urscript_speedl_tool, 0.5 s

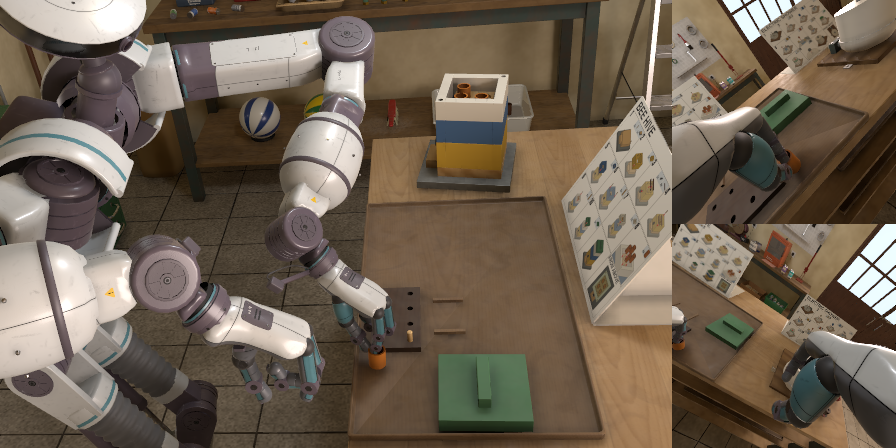R -148 773 732, -1 100 0, 100 1 -9, 21, tips 21 29 153, 23 86 155, 9 55 93. L -41 1008 1052, 8 100 -5, -92 10 37, 0, tips 21 -49 152, 26 -66 155, 9 -54 88. Base. Camera 1054, -6 57 82, 99 10 0

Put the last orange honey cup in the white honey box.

speedl(in_tool([0.000, 0.000, 0.000, 0.00, 0.00, 0.00]), a=5) # right
rq_move(211) # right
set_thumb([0.000, 0.000, 0.000]) # right
set_index([0.000, 0.000, 0.000]) # right
set_middle([0.000, 0.000, 0.000]) # right
speedl(in_tool([-0.004, -0.004, -0.028, 0.00, 0.00, 0.00]), a=5) # left
rq_move(255) # left
set_thumb([-0.001, -0.002, 0.000]) # left
set_index([-0.001, 0.004, 0.001]) # left
set_middle([0.000, 0.000, -0.011]) # left
set_base([0.000, 0.000, 0.000])
